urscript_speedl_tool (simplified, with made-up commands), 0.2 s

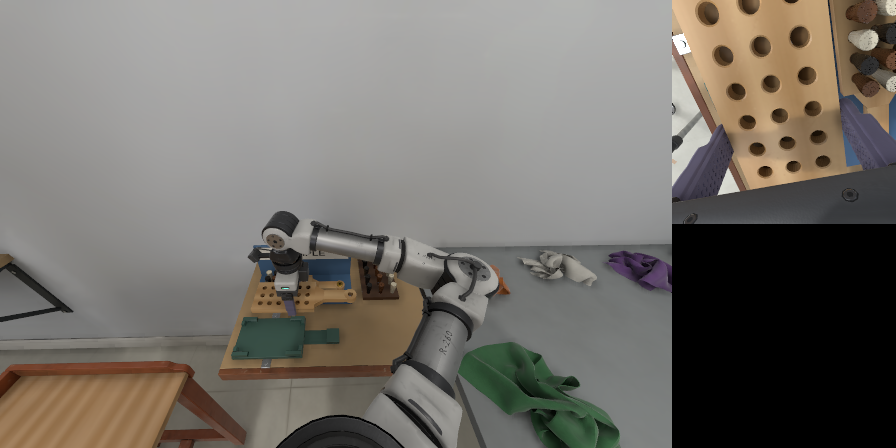R -112 516 365, 0 100 0, -1 0 100, 84. Base. Camera 653, 0 60 80, 100 0 0

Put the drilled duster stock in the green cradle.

speedl(in_tool([0.003, -0.013, 0.170, 0.00, 0.00, -0.03]), a=5)
rq_move(84)
set_base([0.000, 0.000, 0.00])
